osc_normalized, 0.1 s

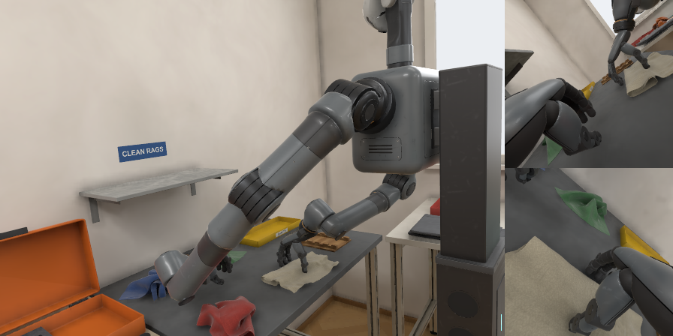R 393 62 16, 1 -1 -100, 100 -5 1, 76, tips 17 0 124, 28 92 125, 6 93 124, -17 93 121. L 490 287 46, 12 -54 -83, -19 81 -55, 24, tips 17 -26 123, 25 -67 124, 6 -67 125, -14 -67 121. Base. Camera -297 927 502, 69 -71 -13, -72 -69 -8

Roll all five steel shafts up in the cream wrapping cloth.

[-0.002, -0.001, -0.001, 0.000, 0.000, 0.000, -0.52, 0.001, 0.012, 0.000, -0.004, -0.016, 0.000, 0.000, -0.016, 0.000, -0.001, -0.013, 0.000, 0.000, 0.000, 0.000, 0.000, 0.000, 0.000, 0.50, 0.000, 0.000, 0.000, 0.000, 0.000, 0.000, 0.000, 0.000, 0.000, 0.000, 0.000, 0.000, 0.000, 0.000, 0.000]
